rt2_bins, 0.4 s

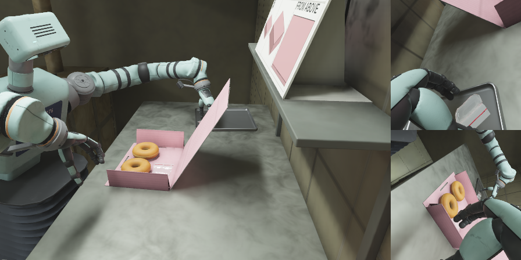R 474 -196 968, 33 6 -94, -10 100 3, 68, tips 12 -1 104, 18 80 105, 3 79 105. L 611 347 886, 0 0 -100, -76 65 0, 57, tips 13 -5 105, 18 -74 106, 3 -75 105. Base. Camera 857 -648 1327, -26 87 -43, 96 28 0

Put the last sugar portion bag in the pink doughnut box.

0 128 128 128 128 128 128 42 128 128 128 128 128 128 128 128 128 127 129 114 128 128 128 147 128 120 128 128 137 128 128 139 128 128 128 128
